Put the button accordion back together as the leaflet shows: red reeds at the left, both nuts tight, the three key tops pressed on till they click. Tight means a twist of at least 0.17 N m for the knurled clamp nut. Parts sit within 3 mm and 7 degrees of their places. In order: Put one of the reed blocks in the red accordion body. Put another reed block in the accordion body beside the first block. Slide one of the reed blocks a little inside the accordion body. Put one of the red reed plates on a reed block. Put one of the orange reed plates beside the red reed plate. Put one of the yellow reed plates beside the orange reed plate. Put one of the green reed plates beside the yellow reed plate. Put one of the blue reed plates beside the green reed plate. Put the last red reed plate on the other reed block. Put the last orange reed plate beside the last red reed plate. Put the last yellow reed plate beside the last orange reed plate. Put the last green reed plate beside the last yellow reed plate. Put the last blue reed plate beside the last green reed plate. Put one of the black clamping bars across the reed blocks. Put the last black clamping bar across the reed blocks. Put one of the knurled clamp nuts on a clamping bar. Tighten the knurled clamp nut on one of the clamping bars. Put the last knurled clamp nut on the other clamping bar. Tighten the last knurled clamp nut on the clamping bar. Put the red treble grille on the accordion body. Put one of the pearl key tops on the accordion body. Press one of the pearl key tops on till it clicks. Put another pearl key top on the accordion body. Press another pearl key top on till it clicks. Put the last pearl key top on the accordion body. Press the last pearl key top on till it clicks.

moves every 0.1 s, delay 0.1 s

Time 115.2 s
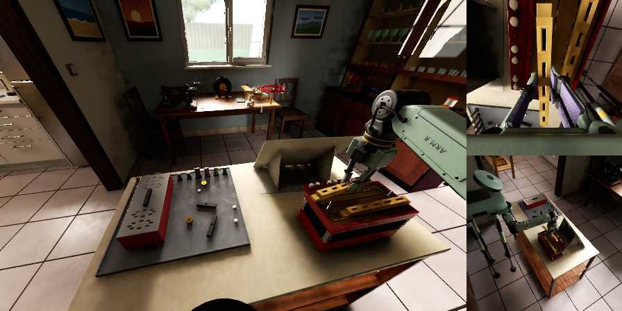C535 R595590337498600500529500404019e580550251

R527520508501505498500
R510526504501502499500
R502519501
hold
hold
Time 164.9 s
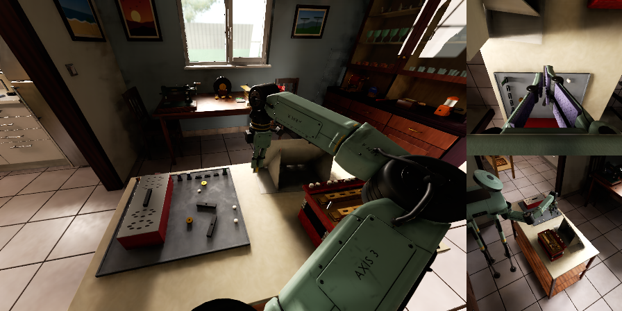C535 R524592365500600501519501402003e566547289

R556494466e523506455
R557494467e520508457
R557494468
R558493469
R559493470
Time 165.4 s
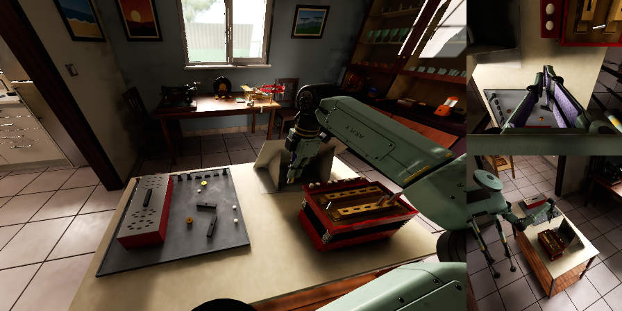C536 R553589347499600501519501402003e577550265

R558494472
R558494473
R558494474499501499500
R558494475
R557496477e497492481
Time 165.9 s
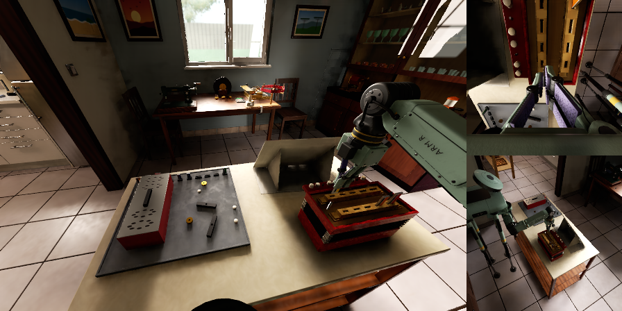C535 R584585333499600500518500402003e581552248

R550502481e497494485
R539508486e500501490
R523513492
R509512497
R502508500
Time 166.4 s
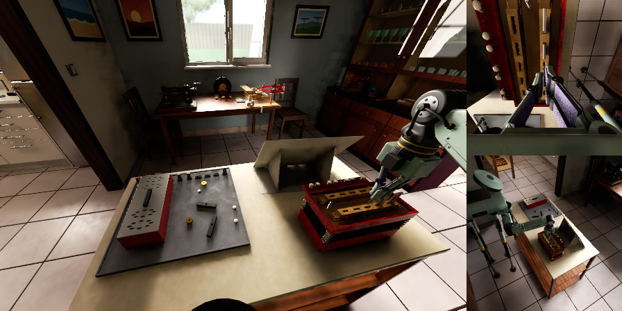C535 R603588325500600500518500402003e581552241

hold
hold
hold
R499500500
hold
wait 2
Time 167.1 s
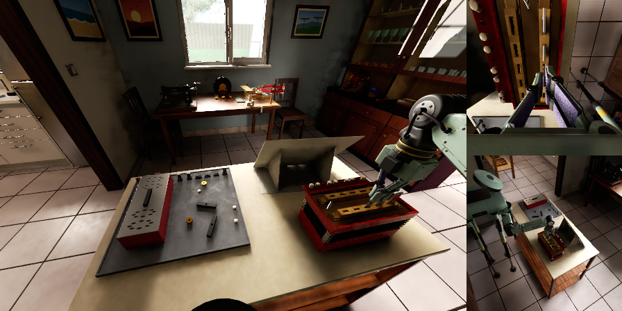C535 R604589325500600500518500402003e581553241

R500501500
R500504500
R500506500
R500506500
R500505500
R500505500
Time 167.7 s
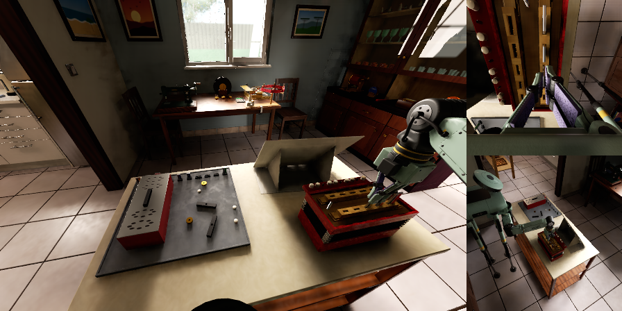C536 R604592325500600500518500402003e581554241

R500505500
R500506500
R500506500
R500506500
R500505500
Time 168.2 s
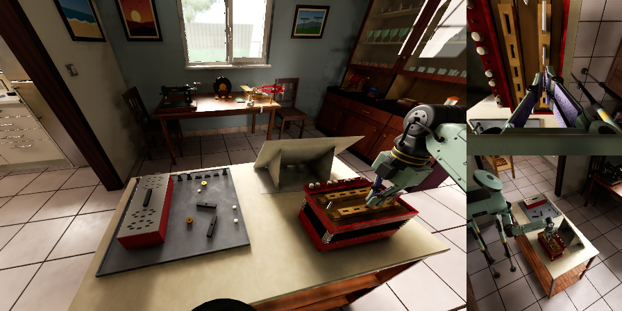C536 R604595325500600500518500402003e582555240

hold
hold
hold
R500500500500500500514
R500500500500500500506
hold
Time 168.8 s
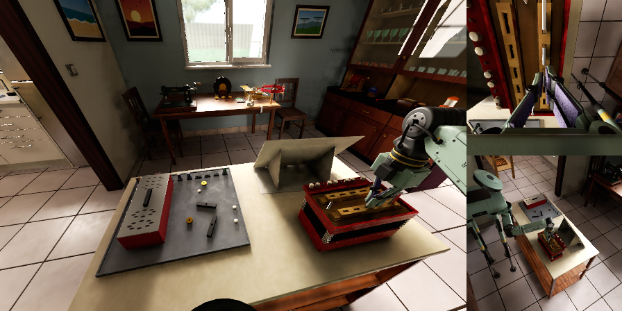C536 R604595325500600500518500402008e582556240

hold
hold
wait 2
R499484500
R496470501500500500505
R480471505
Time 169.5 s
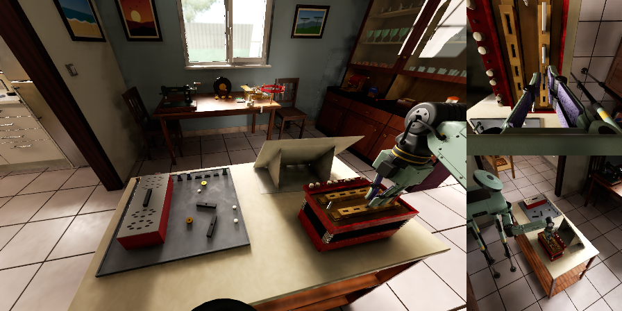C536 R603591325500600500518500402012e581555240

R462481509
R447493514
R440501517500499500497
R435506521
R436507523
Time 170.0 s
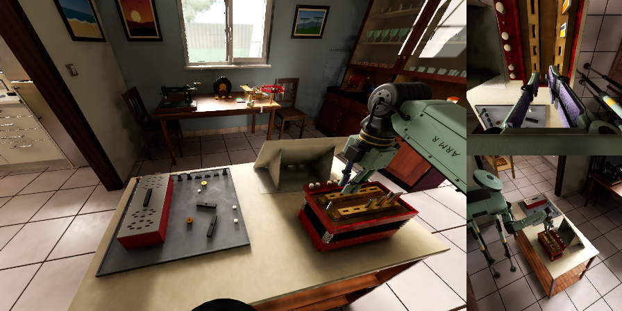C535 R580585331501600500519500402015e579548243

R437507526
R438507528e497502537
R440507530e497510545
R440508533e493509550
R443508536
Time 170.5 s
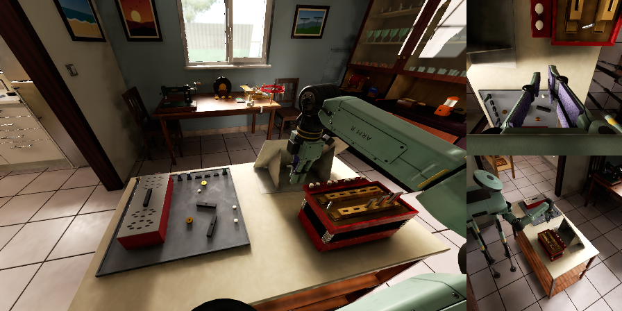C535 R547589346501600499519499402014e577547261

R445507538
R446507541
R447507543
R451507544
R451508547
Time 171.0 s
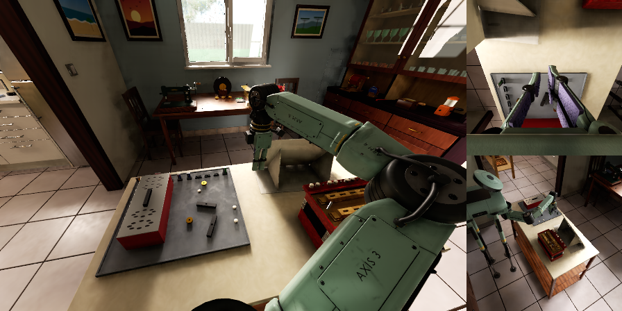C536 R518593367500600499519499402014e566546288

R454514549
R458522548
R463530547
R467536545
R472539540
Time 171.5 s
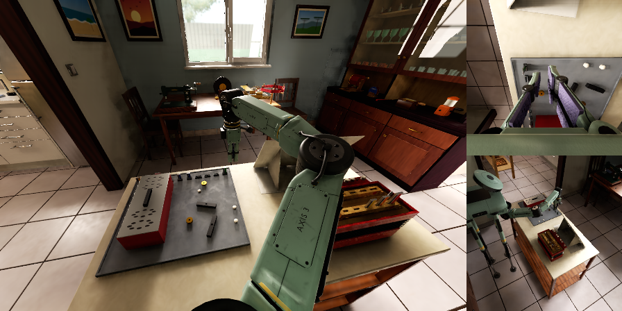C535 R496603392500600498519498402014e545551314

R479537533502499500500
R487531522
R495524512
R500513504
hold
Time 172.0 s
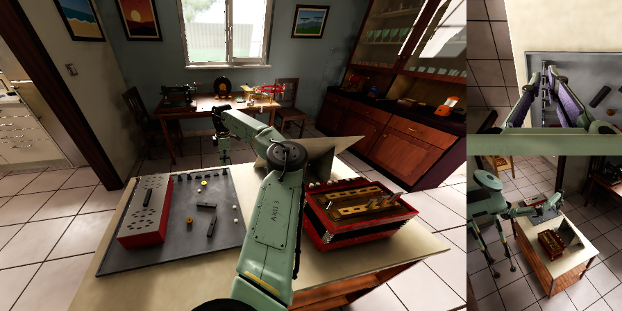C536 R487619404500600499520499402014e531562325

hold
hold
hold
R501512501
R501523501
R500526500
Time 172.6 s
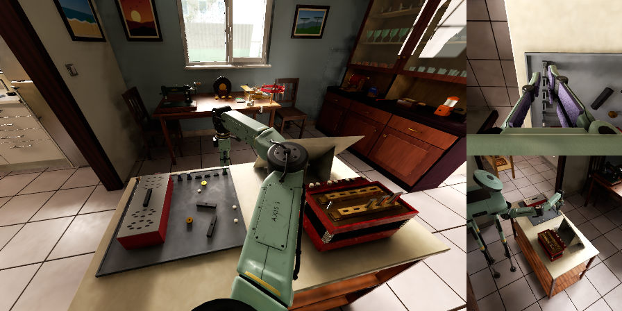C535 R488621404500600500520500402014e532563325

R500519500500501500500
R500510500
hold
hold
R500500500500500500486
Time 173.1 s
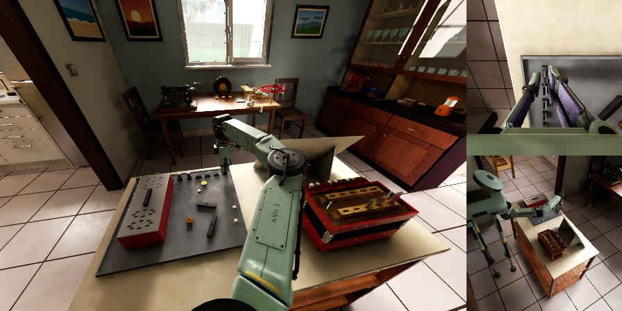C536 R488630404500600500519500402014e533567326

hold
hold
hold
hold
hold
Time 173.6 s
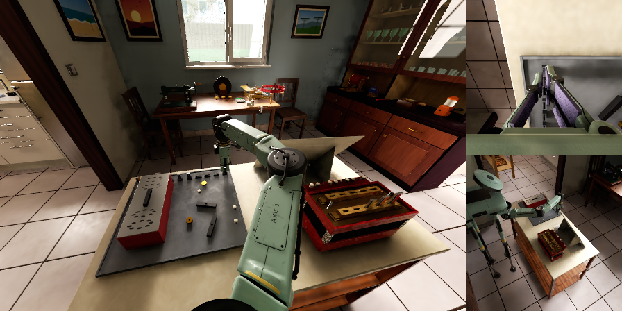C535 R488630404500600500519500402004e533567326

hold
hold
hold
hold
R501486499
